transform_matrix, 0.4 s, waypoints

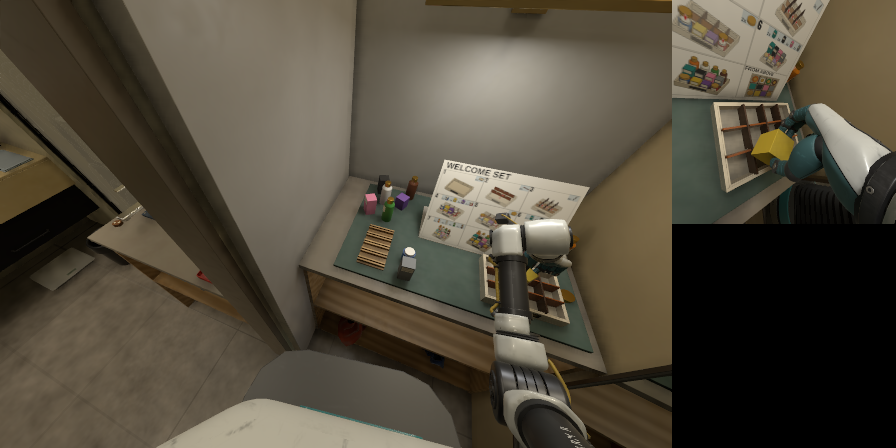R 489 -456 145, -14 -8 -99, 59 -81 -2, 39, tips 15 20 124, 24 74 125, 6 74 125, -10 43 56, -22 42 51. Base. Camera 70 11 717, 65 13 -75, 20 -98 0
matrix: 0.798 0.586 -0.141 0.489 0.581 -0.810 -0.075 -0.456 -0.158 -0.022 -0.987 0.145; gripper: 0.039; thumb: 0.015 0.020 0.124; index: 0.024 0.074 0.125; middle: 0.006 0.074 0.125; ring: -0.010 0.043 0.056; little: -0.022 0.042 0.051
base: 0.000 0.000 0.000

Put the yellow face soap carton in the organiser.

matrix: 0.961 0.215 -0.172 0.476 0.215 -0.976 -0.018 -0.462 -0.172 -0.019 -0.985 0.142; gripper: 0.024; thumb: 0.016 0.028 0.123; index: 0.024 0.070 0.125; middle: 0.006 0.070 0.124; ring: -0.011 0.043 0.056
base: 0.000 0.000 -0.001
